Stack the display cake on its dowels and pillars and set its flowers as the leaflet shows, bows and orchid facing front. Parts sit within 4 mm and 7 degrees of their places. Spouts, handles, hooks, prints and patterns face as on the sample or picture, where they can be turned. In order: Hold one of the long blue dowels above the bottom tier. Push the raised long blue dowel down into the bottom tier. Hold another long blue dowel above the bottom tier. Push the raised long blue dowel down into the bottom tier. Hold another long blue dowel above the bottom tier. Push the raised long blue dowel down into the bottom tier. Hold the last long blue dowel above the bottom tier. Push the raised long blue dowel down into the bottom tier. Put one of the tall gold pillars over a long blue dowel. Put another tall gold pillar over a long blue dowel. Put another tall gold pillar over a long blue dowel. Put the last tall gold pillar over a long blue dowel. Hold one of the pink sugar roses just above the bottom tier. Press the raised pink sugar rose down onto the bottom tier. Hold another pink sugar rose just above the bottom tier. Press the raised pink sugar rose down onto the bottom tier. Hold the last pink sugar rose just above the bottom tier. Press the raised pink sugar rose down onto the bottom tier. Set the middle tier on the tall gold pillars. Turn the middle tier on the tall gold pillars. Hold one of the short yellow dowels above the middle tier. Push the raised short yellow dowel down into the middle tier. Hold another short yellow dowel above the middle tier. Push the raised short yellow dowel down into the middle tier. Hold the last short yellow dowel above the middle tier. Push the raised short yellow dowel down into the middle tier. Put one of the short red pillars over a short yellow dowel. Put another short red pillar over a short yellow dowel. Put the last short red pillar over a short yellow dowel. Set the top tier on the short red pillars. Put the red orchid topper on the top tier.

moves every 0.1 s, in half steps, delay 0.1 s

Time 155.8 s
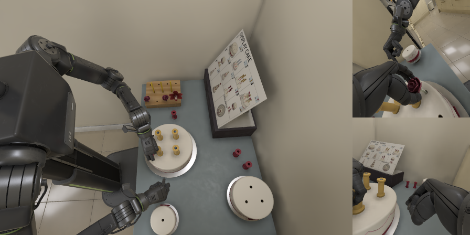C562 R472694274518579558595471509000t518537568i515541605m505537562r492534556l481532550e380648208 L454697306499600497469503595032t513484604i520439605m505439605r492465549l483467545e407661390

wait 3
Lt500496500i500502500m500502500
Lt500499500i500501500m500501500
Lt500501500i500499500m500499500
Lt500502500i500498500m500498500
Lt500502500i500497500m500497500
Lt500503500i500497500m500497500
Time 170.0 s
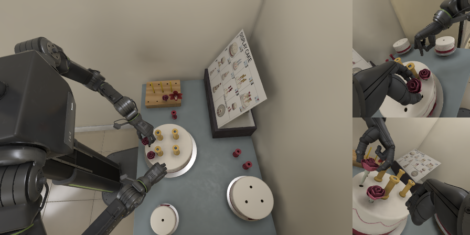C562 R467697290518591536569462562000t518537568i515538604m505537562r492534556l481532550e397647204 L449694320489595472408501540033t513485604i520439605m505439605r492466550l483468545e380665394

hold
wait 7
R494492502500502500500 L499498498501502498500
R490486501 L499498496503502495500
R489490499502502501500 L499498496
R489500497502502501500
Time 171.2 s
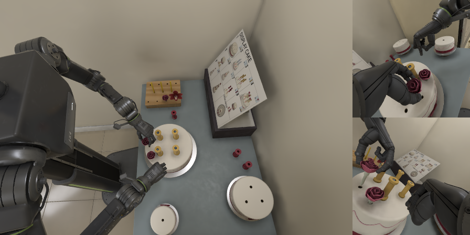C562 R467696290519591536569462561000t518537568i515538604m505537562r492534556l481532550e396648204 L449694320490596472409502541033t513485604i520439605m505439605r492466550l483468545e380665394

hold
hold
hold
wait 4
L498506501501500502500
L499512502502500501500
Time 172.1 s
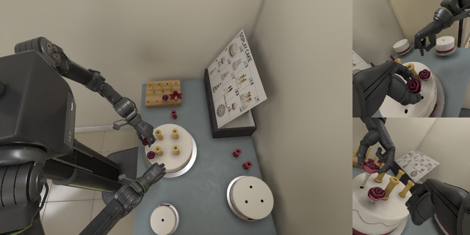C562 R466696289518591537570462560000t518537568i515538604m505537562r492534556l481532550e395647204 L449694319490596473409502541033t513485604i520439605m505439605r492466550l483468545e380665394

L499518502
L499520502
L498514501
hold
hold
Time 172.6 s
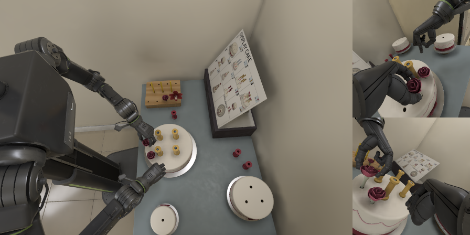C562 R466696289518591537570462560000t518537568i515538604m505537562r492534556l481532550e395647204 L449697319490596474409501541033t513485604i520439605m505440605r492466550l483468545e380665393

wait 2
Lt500497500i500502500m500502500
Lt500501500i500501500m500501500
Li500499500m500499500
Lt500501500i500498500m500498500
Lt500502500i500497500m500497500
Lt500503500i500497500m500497500
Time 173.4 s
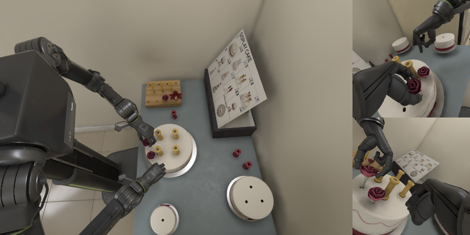C562 R466696289518591537570462560000t518537568i515538604m505537562r492534556l481532550e395647204 L449697319490596474409501541035t513486605i520438606m505439605r492466550l483468545e380666393

Lt500506500i500492500m500492500r500500502l500500501
Lr500500503
Lt500503500r500500503l500499503
Lr500500503l500500503
L498490501
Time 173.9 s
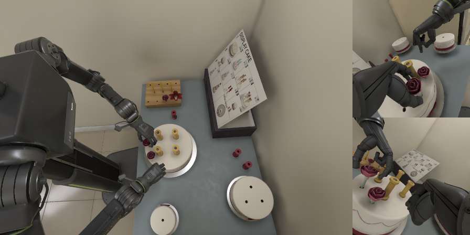C562 R466696289518591537570462560000t518537568i515538604m505537562r492534556l481532550e395647204 L449697319490596474409501541049t513492605i520430606m505430605r492466552l483467547e380666393

L498470501r500500502
R497494503 L499454504500498500500l500500501
R493488506500496500500 L501450512502496499500
R480478518499490502500 L504456536504492501500
R460470536499484504500 L510466572506488500500
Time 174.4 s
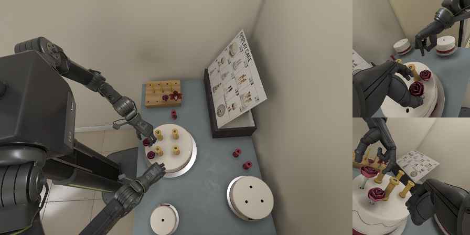C562 R466695290518591537570462560000t518537568i515538604m505537562r492534556l481532550e395647204 L449691320490596474408501540050t513492605i520429606m505430605r492466555l482468550e381665394

R447470561500476506500 L515478604506482500500
R444474582498470509500 L516488624508478500500
R449482598499466511500 L517496632510474499500
R453488607499464511500 L517500634513472501500
R461492598501468510500 L519504632513470501500
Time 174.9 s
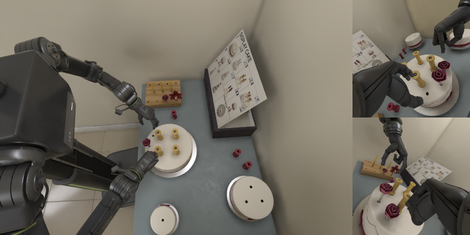C562 R456690303507592538560465572000t518537568i515538604m505537562r492534556l481532550e401649205 L452686341493597478404499527050t513492605i520429606m505430605r492466555l482468550e377659405

R468496580500476506500e536542552 L519504632515468500500
R478498554501484504500 L519506632515466500500
R485498529501492502500 L518506630515464500500
L520508629515464500500
L522508629516464499500
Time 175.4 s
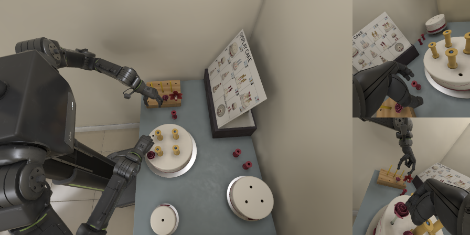C562 R449689318497592538549468581000t518537568i515538604m505537562r492534556l481532550e409657215 L456688370497599486400497503050t513492605i520429606m505430605r492466555l482468550e370650416

L525508626515468500500
L527508619514470498500
L531514595512476499500
L531522560510480499500
L528546525508484500500
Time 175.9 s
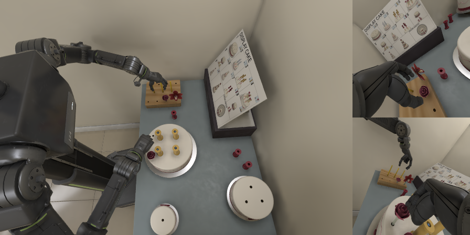C562 R449689319496592538549468581000t518537568i515538604m505537562r492534556l481532550e409657215 L462690396499600495402498480050t513492605i520429606m505430605r492466555l482468550e369645421

L522580504508482500500
L513596496508482500500
L505594495508484500500
L500568494506490498500
L496538495
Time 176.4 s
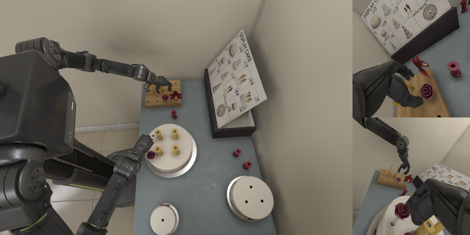C562 R449689319496592538549468581000t518537568i515538604m505537562r492534556l481532550e409657215 L467705400499600500406499467050t513492605i520429606m505430605r492466555l482468550e372654412

hold
L498502499
hold
hold
hold
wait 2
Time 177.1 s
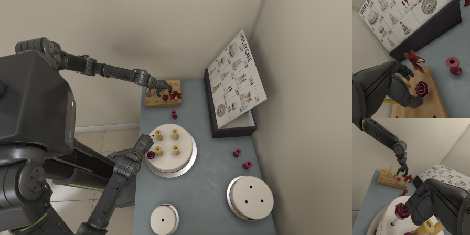C562 R449689319496592538549468581000t518537568i515538604m505537562r492534556l481532550e409657215 L467710400500600502406500465050t513492605i520429606m505430605r492466555l482468550e372656410

hold
R499500498 L499498498
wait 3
R498512499 L499516496
R498524499 L500534494e506506490
R498536499 L500548494
R498538499 L499546498
R498538499 L498532499
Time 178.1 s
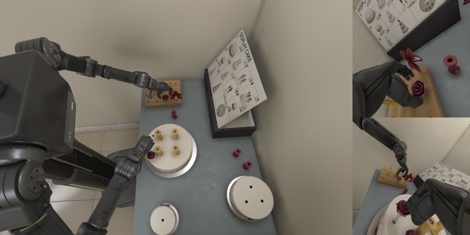C562 R449693318496592538549468581000t518537568i515538604m505537562r492534556l481532550e409657215 L467715399499600502406500465050t513492605i520429606m505430605r492466555l482468550e373657408

R496534499 L498516499
R496532499
R498528499i499503501
R498520499
Ri499503501
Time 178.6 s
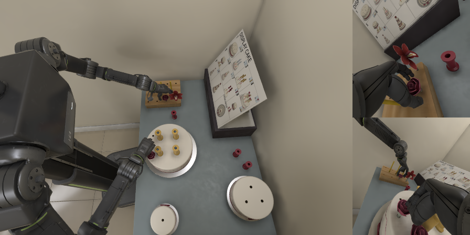C562 R449699318496592539549468581000t518537568i515538604m505537562r492534556l481532550e408657216 L467719399500600502406500465050t513492605i520429606m505430605r492466555l482468550e373658407

R498512499i499503501
hold
hold
Ri500501500 L500500500
hold
hold
